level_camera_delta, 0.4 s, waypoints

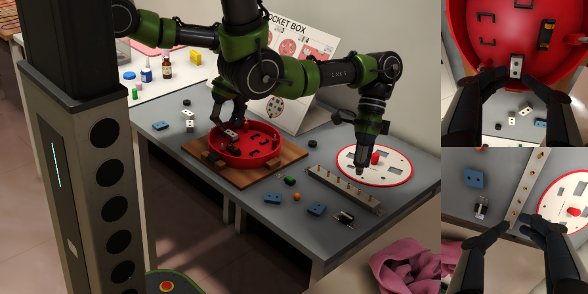R 340 729 1039, 2 100 7, 35 -7 93, 15, tips 0 -17 146, 12 15 146, -12 15 146. L 29 770 1300, 7 100 6, -76 9 -64, 24, tips 0 21 145, 12 -20 147, -12 -20 147. Base. Camera 836, 0 55 84, 100 -1 0

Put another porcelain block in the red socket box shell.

R500500500500500500499t500500499i500500500m500500500 L437485569505497494506t500503500i500497500m500497500
